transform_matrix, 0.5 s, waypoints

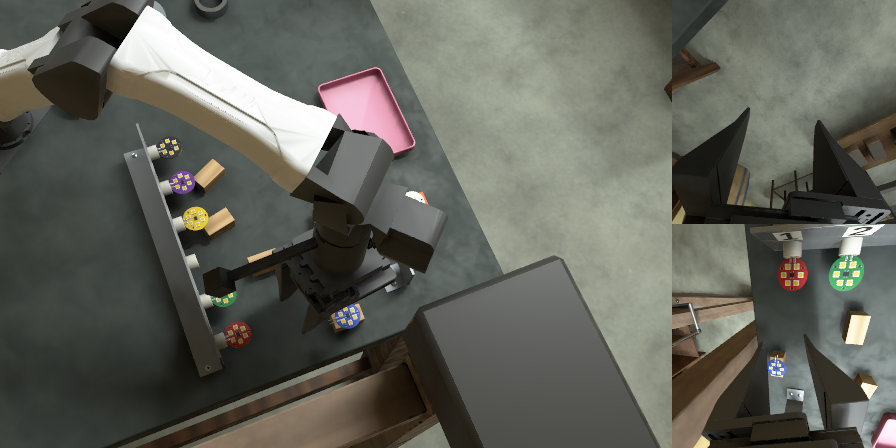R 505 -344 858, 7 -22 -97, -86 47 -16, 44. L 399 291 913, -5 -2 -100, -7 100 -1, 75. Camera 599 -540 1717, -11 34 -94, 88 47 6
right matrix: -0.497 -0.865 0.066 0.505 -0.854 0.475 -0.215 -0.344 0.155 -0.163 -0.974 0.858; gripper: 0.044
left matrix: -0.996 -0.068 -0.050 0.399 -0.067 0.998 -0.017 0.291 0.052 -0.013 -0.999 0.913; gripper: 0.075

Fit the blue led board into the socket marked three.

right matrix: -0.510 -0.854 0.102 0.543 -0.852 0.485 -0.197 -0.313 0.119 -0.187 -0.975 0.852
left matrix: -0.996 -0.067 -0.051 0.399 -0.066 0.998 -0.017 0.291 0.052 -0.014 -0.999 0.913
